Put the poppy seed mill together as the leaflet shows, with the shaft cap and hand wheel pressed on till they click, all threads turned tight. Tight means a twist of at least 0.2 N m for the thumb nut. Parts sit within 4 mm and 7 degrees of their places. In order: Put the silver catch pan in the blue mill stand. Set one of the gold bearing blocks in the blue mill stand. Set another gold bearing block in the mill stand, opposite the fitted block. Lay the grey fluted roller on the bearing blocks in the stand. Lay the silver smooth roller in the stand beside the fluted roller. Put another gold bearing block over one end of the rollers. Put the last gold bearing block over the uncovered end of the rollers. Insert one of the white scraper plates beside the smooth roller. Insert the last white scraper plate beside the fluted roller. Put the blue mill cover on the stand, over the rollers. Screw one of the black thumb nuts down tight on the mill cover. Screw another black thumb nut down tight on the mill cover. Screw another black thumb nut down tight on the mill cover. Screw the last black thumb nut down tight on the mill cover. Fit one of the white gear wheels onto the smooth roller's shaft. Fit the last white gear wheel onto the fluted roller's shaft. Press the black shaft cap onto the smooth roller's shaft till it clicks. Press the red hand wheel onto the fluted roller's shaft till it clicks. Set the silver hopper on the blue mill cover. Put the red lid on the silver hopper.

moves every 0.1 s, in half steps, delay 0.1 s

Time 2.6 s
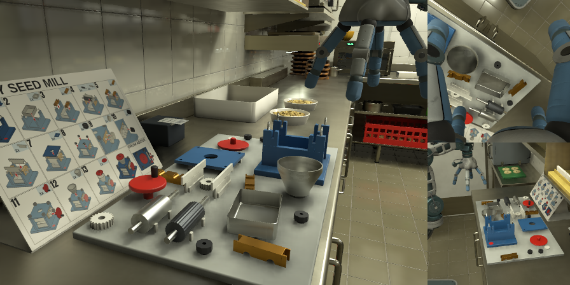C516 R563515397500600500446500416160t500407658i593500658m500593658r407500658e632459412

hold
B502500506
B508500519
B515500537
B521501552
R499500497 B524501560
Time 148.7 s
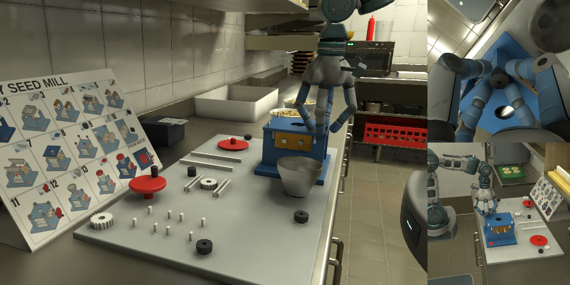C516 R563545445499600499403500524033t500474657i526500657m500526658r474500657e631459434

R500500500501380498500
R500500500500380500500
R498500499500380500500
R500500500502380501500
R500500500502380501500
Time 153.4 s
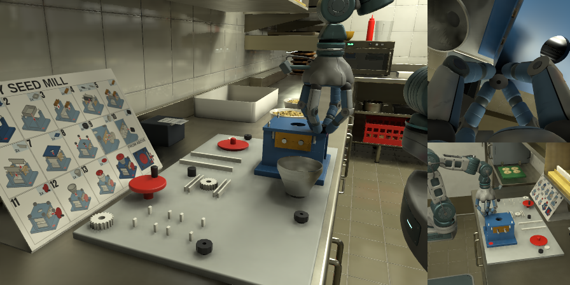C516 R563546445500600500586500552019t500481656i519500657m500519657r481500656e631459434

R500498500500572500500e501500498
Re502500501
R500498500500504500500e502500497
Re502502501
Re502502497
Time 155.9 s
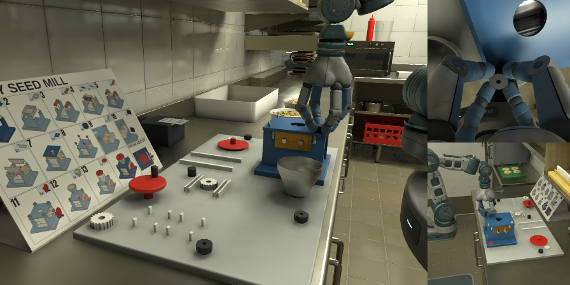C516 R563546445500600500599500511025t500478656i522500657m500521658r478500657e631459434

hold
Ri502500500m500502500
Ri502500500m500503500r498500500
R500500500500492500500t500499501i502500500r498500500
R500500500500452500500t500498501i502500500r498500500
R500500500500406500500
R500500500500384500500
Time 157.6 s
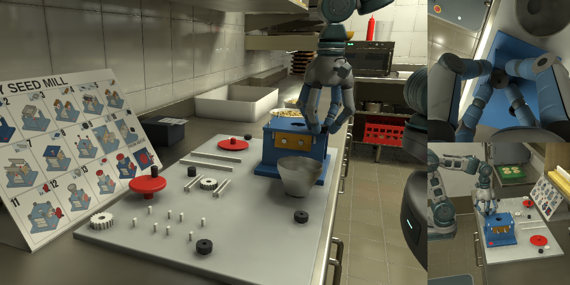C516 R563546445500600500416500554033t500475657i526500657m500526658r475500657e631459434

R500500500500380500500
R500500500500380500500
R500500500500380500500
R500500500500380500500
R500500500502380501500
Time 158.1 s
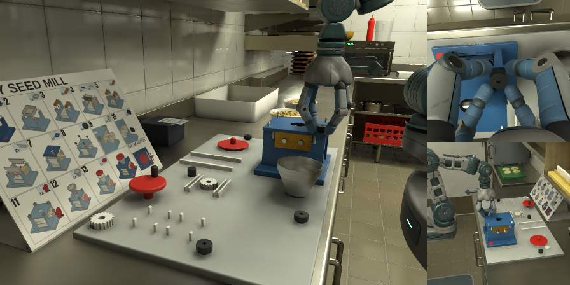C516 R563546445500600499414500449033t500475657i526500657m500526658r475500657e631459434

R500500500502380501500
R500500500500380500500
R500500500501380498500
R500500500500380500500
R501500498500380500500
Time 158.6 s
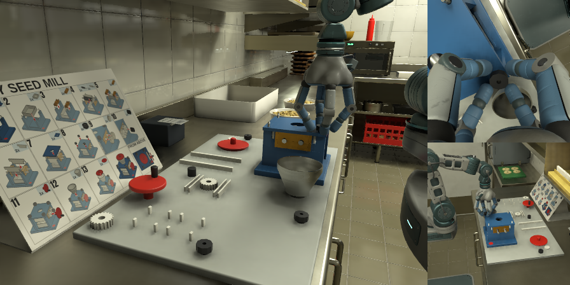C516 R563546445500600500508500400033t500475657i526500657m500526658r475500657e631459434

R500498500502388501500
R500498500502430501500
R500500500500474500500
hold
hold
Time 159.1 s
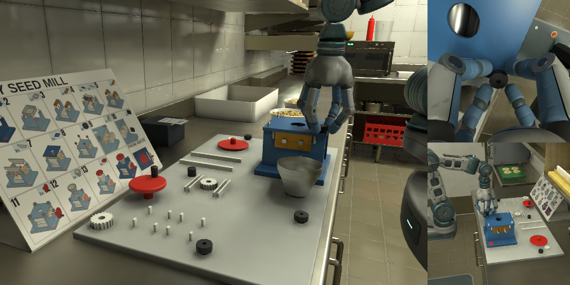C516 R563546445500600500567500426033t500475657i526500657m500526658r475500657e631459434

Rt500505500i496500500m500494500r504500500
hold
Rt500505500i496500500
Rt500499500i496500500m500494500r504500500
Rt500499499i496500500m500499499r499500500
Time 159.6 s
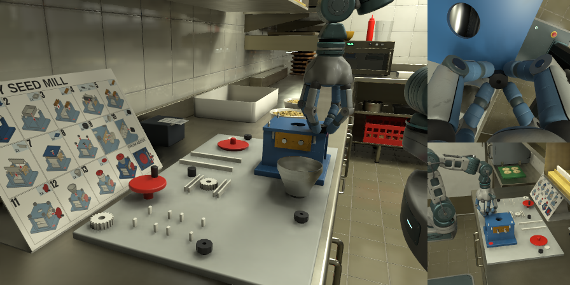C516 R563546445500600500566500425025t500477658i521500658m500521659r478500658e631459434

Rt500504498i496500498m500494497r504500498
Rt500511495i486500493m500484492r514500493
Rt500515494i481500490m500479489r520500490
R500500500500508500500t500513495
R500500500500550500500r518500491
R500498500500594500500t500512494m500480489
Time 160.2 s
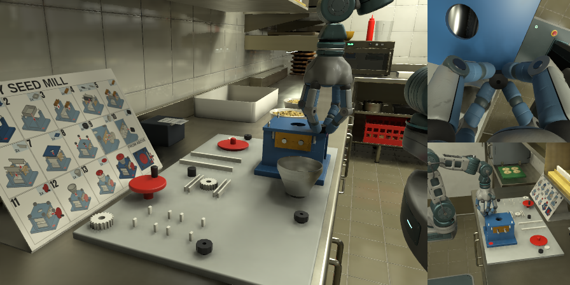C516 R563546445500600500561500421021t500480657i520500657m500520657r479500657e631459434

R500500500500616500500t500513493i481500489m500478488r519500490
R500500500500620500500t500515492i479500488m500476486r522500488
R500498500500620500500t500517491i476500486m500473484r524500486e499496504
R500498500500620500500r525500486
R500498500500620500500
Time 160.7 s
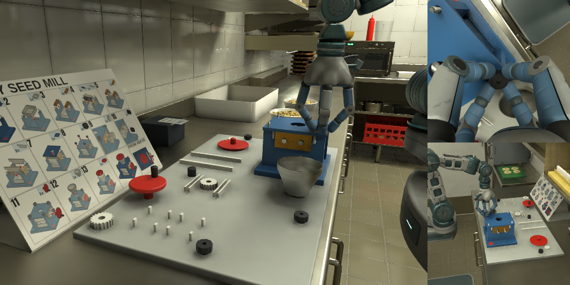C516 R563546445500600500451500413020t500481656i519500656m500520657r480500656e631459435

R500498500500620500500
R500498500500620500500
R500498500500622500500
R500498500500620500500
R500498500499620502500
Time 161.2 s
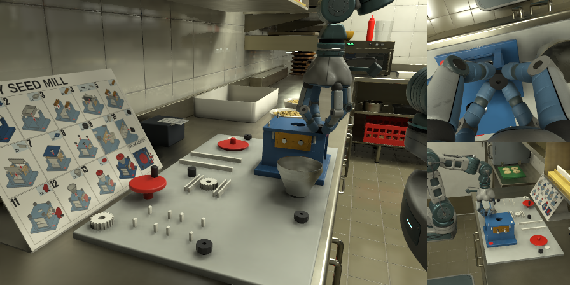C516 R563546445500600501400500505020t500481656i519500656m500519657r480500656e631459435

R500498500499620502500
R500498500500620500500
R500498500500620500500
R502498501500620500500
R502498501499620502500
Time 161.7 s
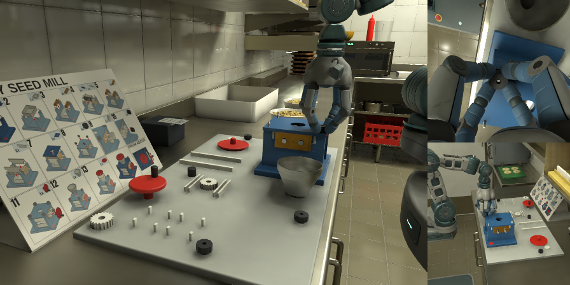C516 R563546445500600500450500586020t500480656i519500656m500519657r480500656e631459434

R500498500500620500500
R500498500500620500500i476501486r524501486e498496503
R500498500500620500500i476501486r524501486
R502498501499620502500i477501486r524501486
R500498500500620500500i476501486r524501486
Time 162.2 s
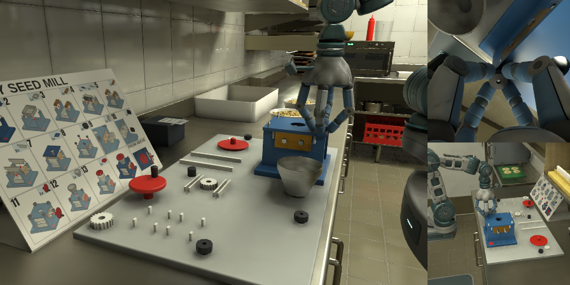C516 R563546445500600500564500577020t500480656i519500656m500519657r480500656e630459434

R501498498500622500500i477501486r524501486
R500498500500612500500i476501486r524501486
R500498500500570500500i476502486m501473484r524502486
R501498498500526500500i477502486m501473484r524502486
Ri477502486m501473484r524502486
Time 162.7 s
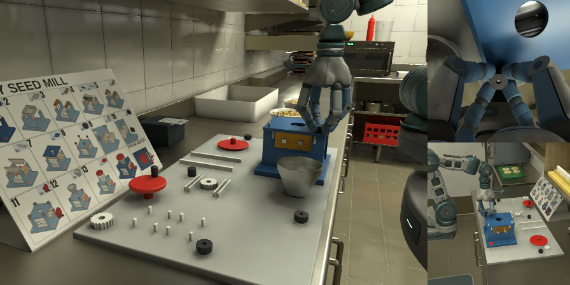C516 R563546445500600500599500511020t500480656i519500656m500519657r480500656e631459434

R500498500500500500500i477502486m501473484r524502486
Rt500513494i482501491m501479489r518501491
Rt500504498i494500497m500493497r506500497
Rt500499500i501500500m500501500r499500500
Rt500497500i503500500m500503500r497500500
Rt500497500i503500500m500503500r497500500
hold
Rm500502500r499500500
Rt500499500i502500500m500503500r499500500
R501500498500492500500t500498500r499500500
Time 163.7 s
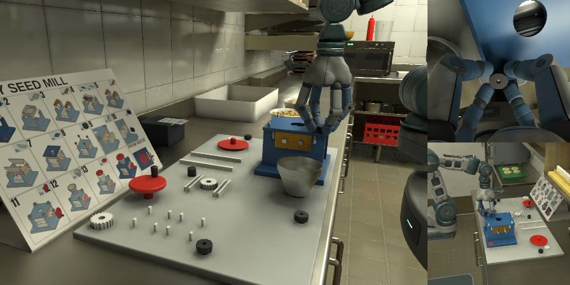C516 R563546445500600500599500511028t500476657i523500657m500524658r476500657e631459434

R501500498500450500500i502500501r498500501
R500500500500406500500t500499501
R499500502500384500500t500499501
R500500500500380500500
R500500500500380500500
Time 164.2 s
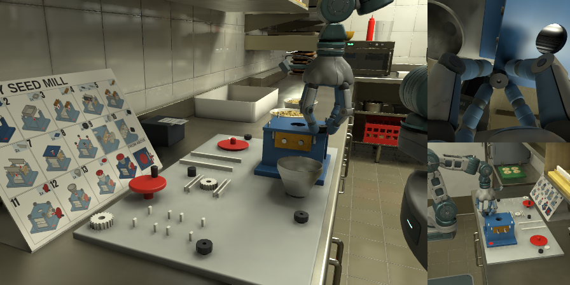C516 R563546445500600500570500572033t500474658i526500658m500526658r474500658e631459434

R500500500500380500500
R500500500500380500500
R500500500500380500500
R500500500500380500500
R500500500500380500500
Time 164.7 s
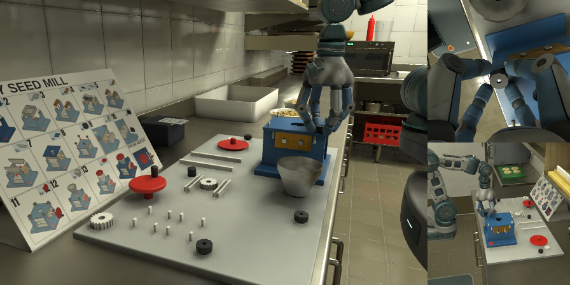C516 R563546445500600500478500597033t500474658i526500658m500526658r474500658e631459434

R500500500500380500500
R500500500500380500500
R500500500500380500500
R500500500500380500500
R500500500500380500500
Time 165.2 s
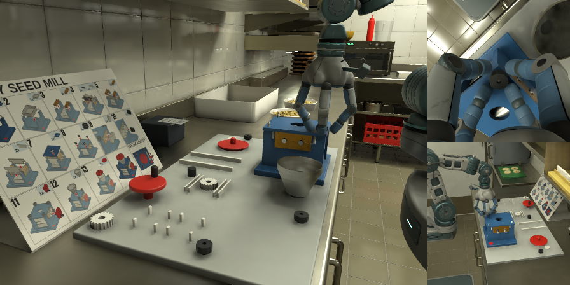C516 R563546445500600500401500512033t500474658i526500658m500526658r474500658e631459434

R500500500500380500500
R500500500502380501500
R498500499502380501500
R498500499501380498500
R500500500501380498500
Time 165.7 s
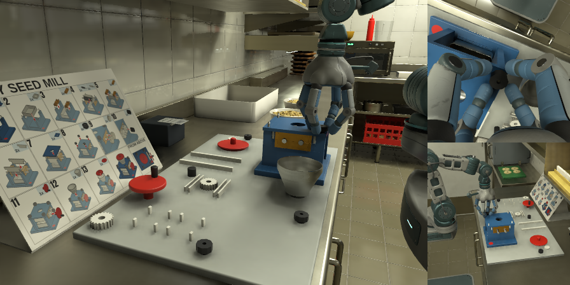C516 R563546445500600500445500417033t500474658i526500658m500526658r474500658e631459434

R500500500500380500500
R502500501500382500500
R500500500500382500500
R500500500500388500500
R500500500502428501500
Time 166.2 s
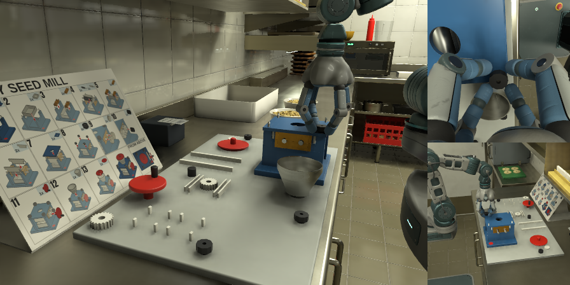C516 R563546445500600500549500413033t500474658i526500658m500526658r474500658e630459434

hold
R500500500500496500500
hold
hold
Rt500506500i494500500m500495500r506500500
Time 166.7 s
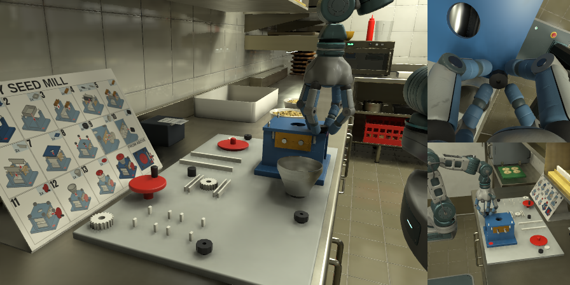C516 R563546445500600500567500426033t500474658i526500658m500526658r474500658e631459434

hold
Rt500506500i494500500m500495500
Rt500501500i494500500m500494500r501500500
Rt500506497i491500496m500492496r509500496
Rt500517491i475500486m500476487r526500486
Rt500526484i463500474m500464475r539500474
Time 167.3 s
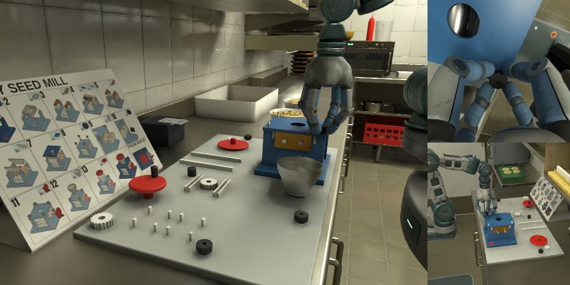C516 R563546445500600500566500425022t500480657i520500658m500520658r479500658e631459434

Rt500521488i470500480m500470481r532500480
R498498499500508500500t500520489
R498498499500550500500
R500498500500594500500t500520489i470500480m500470481r532500480
R500498500500616500500t500522488i467500478m500468479r534500478
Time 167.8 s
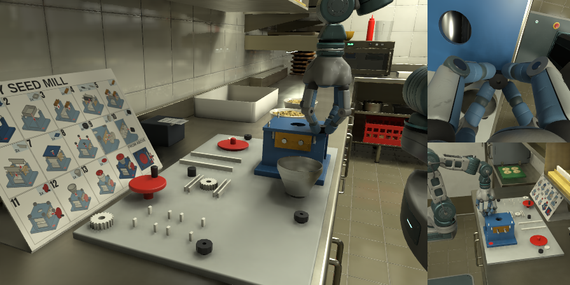C516 R563546445500600500546500411020t500481657i519500657m500520657r480500657e630459434

R500498500502620501500t500524486i464500474m500464475r538500474
R500498500502620501500t500527483i461500470m500461471r541500470e501496506
R500498500500620500500
R500498500499620502500i460500470
R498498499498620499500t500526484
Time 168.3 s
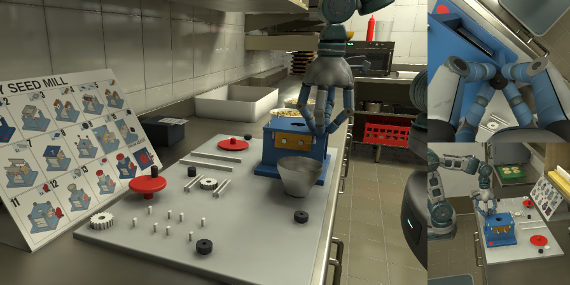C516 R563546445500600500433500425019t500481656i518500657m500519657r481500657e631459435

R500498500500620500500
R500498500500620500500
R499498502500622500500
R499498502498622499500
R500498500498620499500
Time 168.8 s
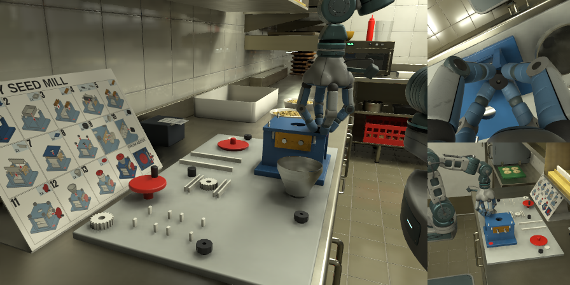C516 R563546445500600501401500516019t500481656i518500657m500519657r481500657e631459435

R500498500500620500500
R502498501500620500500
R502498501499620502500
R502498501499620502500
R500498500500622500500
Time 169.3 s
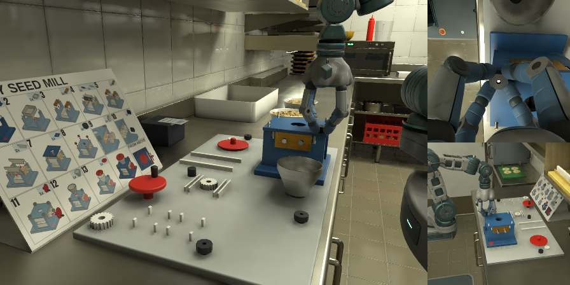C516 R563546445500600500480500598018t500482656i518500657m500519657r481500657e631459434

R502498501500622500500e499498504
R502498501500622500500
R502498501499622502500
R500498500500622500500
R502498501500624500500
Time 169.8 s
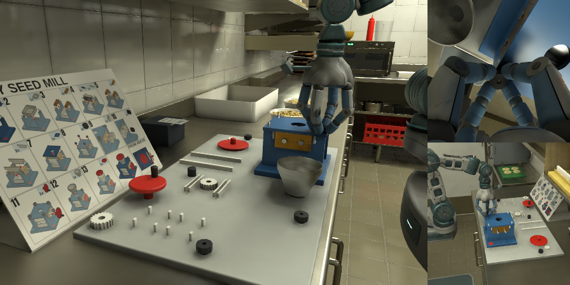C516 R563546445500600500571500570018t500482656i518500657m500519657r481500657e631459434

R502498501500616500500
R502498501500574500500
R502498501500532500500
hold
hold
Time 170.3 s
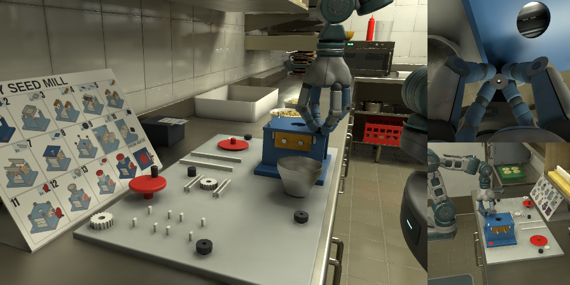C516 R562546445500600500599500513019t500482656i519500657m500519657r481500657e631459434

hold
hold
Rt500525485i460500469m500461470
hold
hold
hold
